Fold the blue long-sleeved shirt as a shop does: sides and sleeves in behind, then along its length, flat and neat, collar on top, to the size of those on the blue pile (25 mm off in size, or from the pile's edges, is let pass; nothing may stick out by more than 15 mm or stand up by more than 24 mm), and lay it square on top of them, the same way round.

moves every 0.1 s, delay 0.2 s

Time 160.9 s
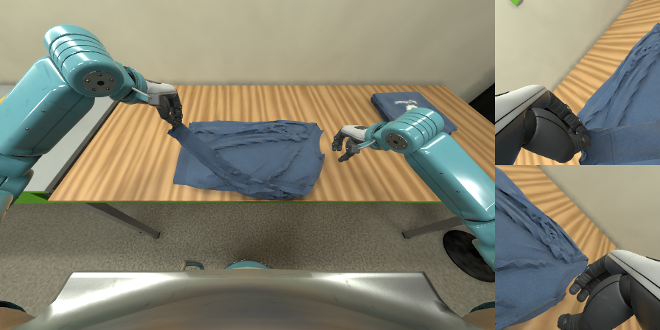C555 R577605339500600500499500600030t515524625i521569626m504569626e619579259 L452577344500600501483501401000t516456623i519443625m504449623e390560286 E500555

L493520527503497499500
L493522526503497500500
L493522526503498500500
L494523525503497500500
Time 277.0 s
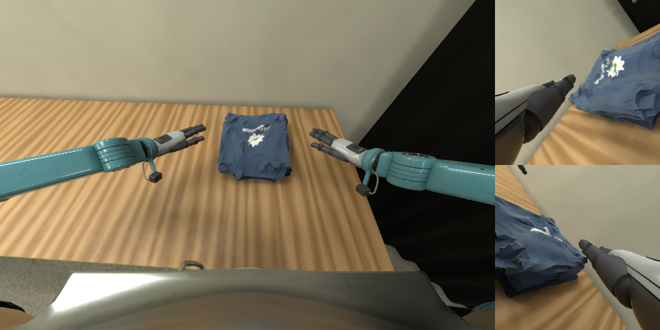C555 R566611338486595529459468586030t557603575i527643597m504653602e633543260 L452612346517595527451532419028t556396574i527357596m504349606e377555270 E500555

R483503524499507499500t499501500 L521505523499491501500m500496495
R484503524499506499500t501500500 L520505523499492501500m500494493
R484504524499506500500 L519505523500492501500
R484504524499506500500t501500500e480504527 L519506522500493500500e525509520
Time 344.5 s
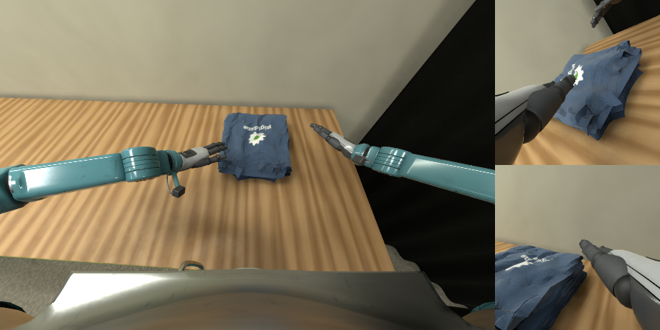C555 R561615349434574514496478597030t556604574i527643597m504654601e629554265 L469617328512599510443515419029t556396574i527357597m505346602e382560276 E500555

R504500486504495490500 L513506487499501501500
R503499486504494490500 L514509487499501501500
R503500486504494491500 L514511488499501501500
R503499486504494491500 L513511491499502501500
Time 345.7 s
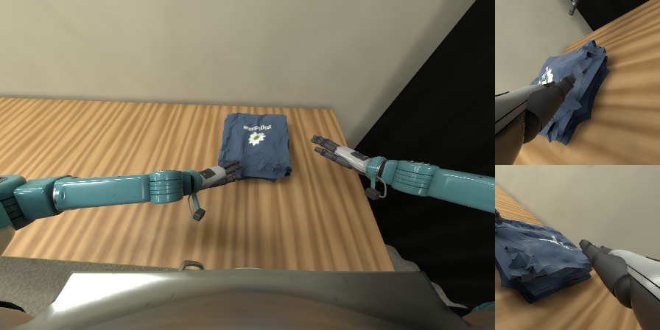C555 R567616331466592519463468587030t556604574i527643597m504654601e634546254 L479628319506599509438511422029t556396574i527357597m505346602e390569280 E500555

R502500488503495493500 L500508500
R502500489503496493500 L500508500
R502501490503497494500 L500507500
R501500492502497495500 L500506500
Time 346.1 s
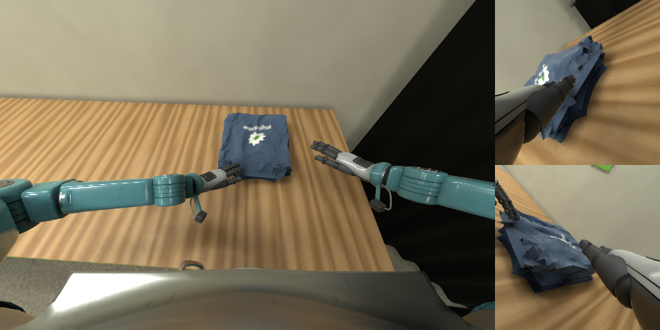C555 R568616326475594522453468582030t556604574i527643597m504654601e636544250 L479632319506599509438511422029t556396574i527357597m505346602e391571279 E500555

R501500493502497496500 L500505500
R500500495502498497500 L500504500
R500501496501499497500 L500503500
hold
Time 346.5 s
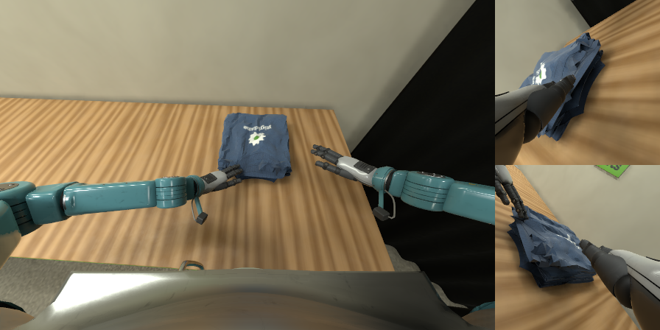C555 R569616322481595525447469579030t556604574i527643597m504654601e636543248 L479634319506599509438511422029t556396574i527357597m505346602e391572279 E500555

R500500499
hold
hold
hold
L500500501
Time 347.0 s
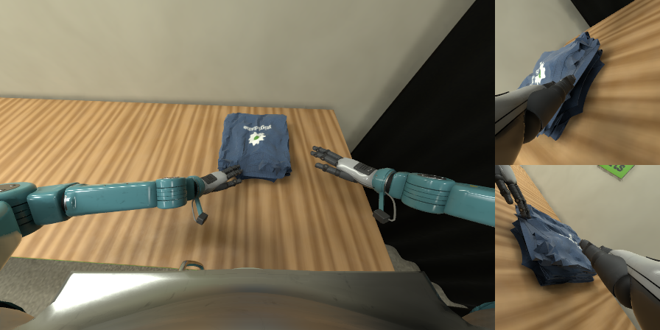C555 R569616322483595525446469579030t556604574i527643597m504654601e636543247 L479635319507599509438511422029t556396574i527357597m505346602e391573279 E500555

L500500502
L501500503499501500500
L501500503
L501500504
L500500503
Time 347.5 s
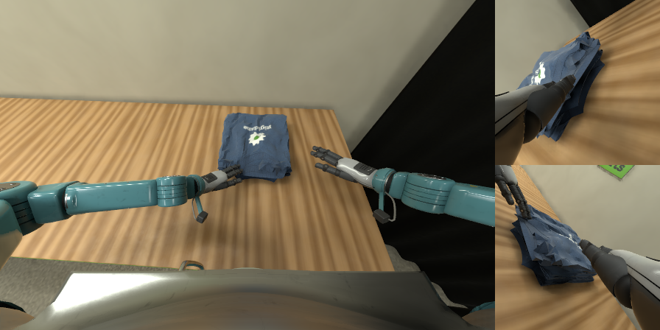C555 R569616322483595525446469579030t556604574i527643597m504654601e636543247 L479635320507599508437510423029t556396574i527357597m505346602e391572279 E500555

L500500503
L501500504
L501500504
L501500504m499501501
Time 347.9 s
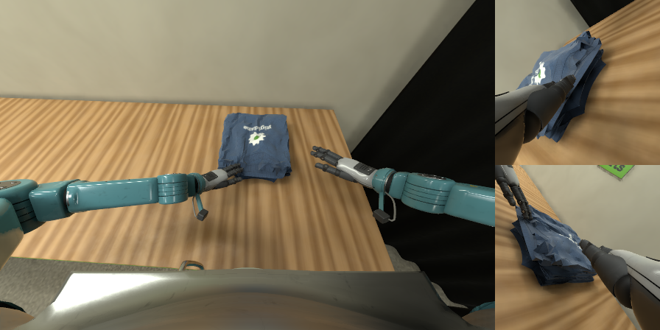C555 R569616322483595525446469579030t556604574i527643597m504654601e636543247 L479635321507599508437510423029t556396574i527357597m505346602e392572280 E500555

L500500503
L500500502
hold
hold
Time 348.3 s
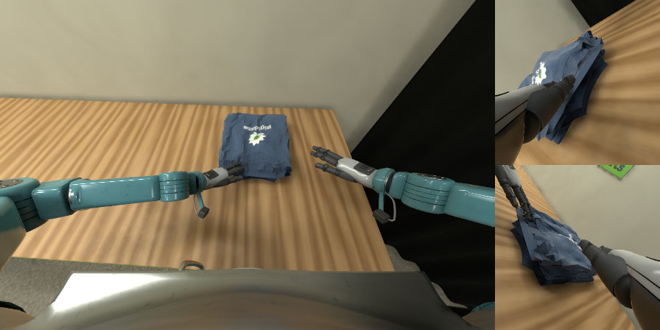C555 R569616322483595525446469579030t556604574i527643597m504654601e636543247 L480635322507599508437510423029t556396574i527357597m504347602e392572281 E500555

Lm499500500
hold
Lm500500499
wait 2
L500497501
L500492501e499494504
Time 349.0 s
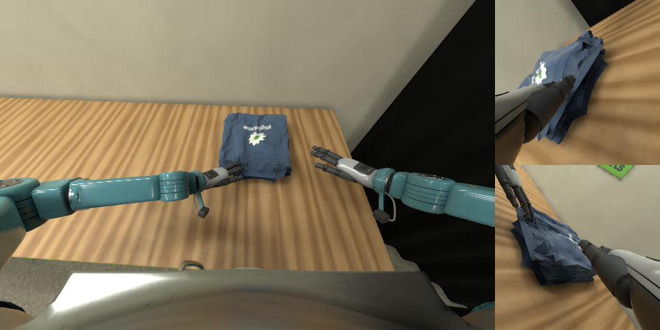C555 R569616322483595525446469579030t556604574i527643597m504654601e636543247 L480635322507599508437510423029t556396574i527357597m504347602e392572281 E500555

L500486501500499500500e498492505
L500483500e497491504
L500482500m500500501
L500482500501500499500
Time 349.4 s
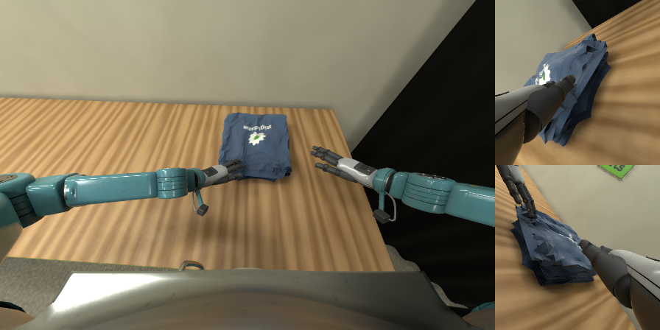C555 R569616322483595525446469579030t556604574i527643597m504654601e636543247 L480630322507599508438510422029t556396574i527357597m504347601e392569282 E500555

L498485500502500499500
L496488500503500498500
L491490499503500498500
L487491498503500497500
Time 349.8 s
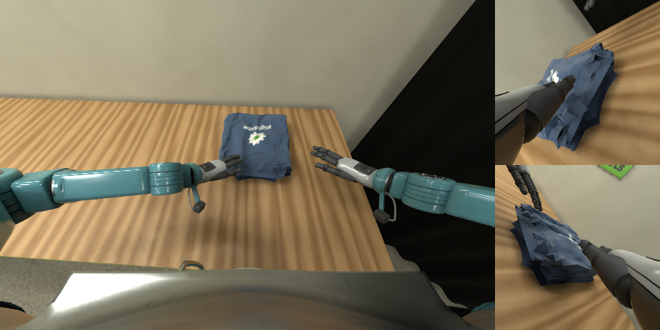C555 R569616322483595525446469579030t556604574i527643597m504654601e636543247 L479624323508599510438513422029t556396574i527357597m504347602e390567282 E500555

L480491498503500497500
L476491497503501497500
L471492497503501498500
L467494497503500498500
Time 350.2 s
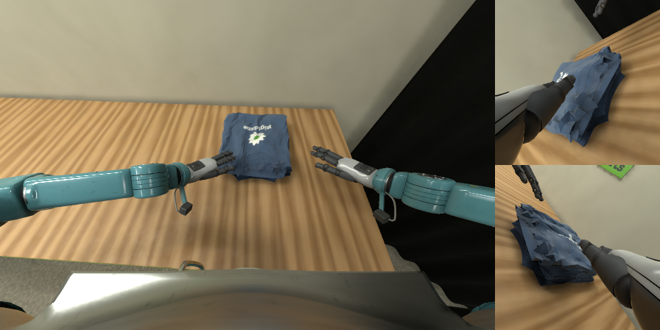C555 R569616322483595525446469579030t556604574i527643597m504654601e636543247 L473620322512598515439519423029t556396574i527357597m504347602e384564276 E500555

L462495497503500497500
L459495496504500497500
L457496496504500497500
L458498497503501498500
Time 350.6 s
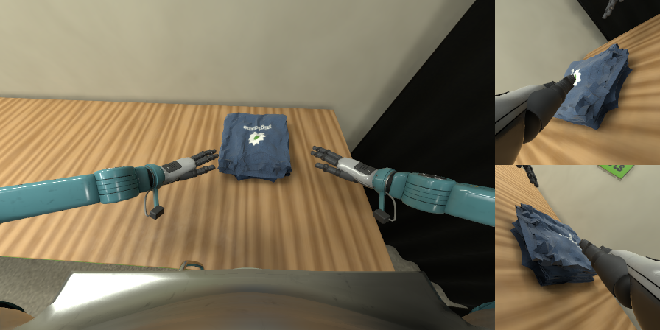C555 R569616322483595525446469579030t556604574i527643597m504654601e636543247 L458617321516597519439525425029t556396574i527357597m504347602e374556264 E500555

L466499498502500498500
L476500498501500499500
L488500499
L496500500500500500500
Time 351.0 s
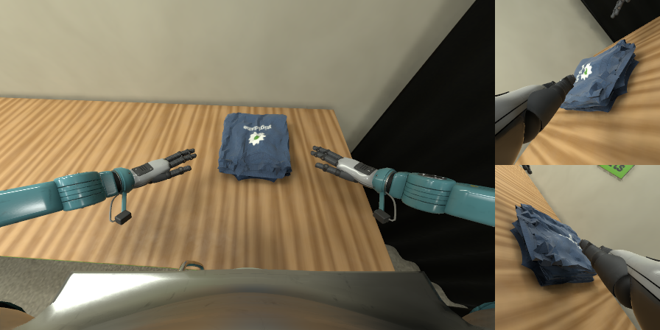C555 R569616322483595525446469579030t556604574i527643597m504654601e636543247 L443616320519595524440530426029t556396574i527357597m504347602e368547250 E500555

hold
hold
hold
L500500500
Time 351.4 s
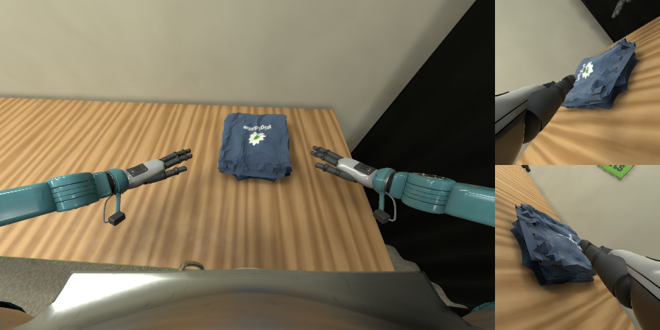C555 R569616322483595525446469579030t556604574i527643597m504654601e636543247 L441616319519595524440530426029t556396574i527357597m504347602e367546248 E500555

hold
hold
hold
hold
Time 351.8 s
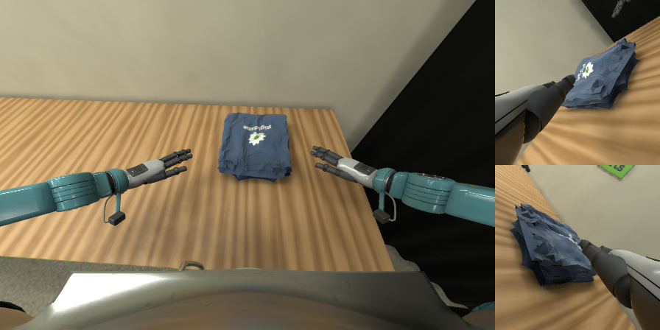C555 R569616322483595525446469579030t556604574i527643597m504654601e636543247 L441616319519595523440530426029t556396574i527357597m504347602e367546248 E500555

hold
hold
hold
hold
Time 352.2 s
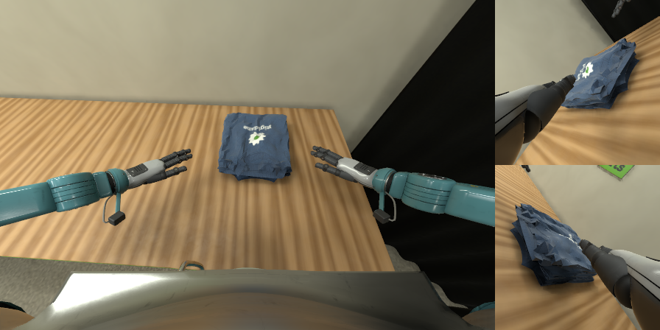C555 R569616322483595525446469579030t556604574i527643597m504654601e636543247 L441616319519595523440530426029t556396574i527357597m504347602e367546248 E500555

done
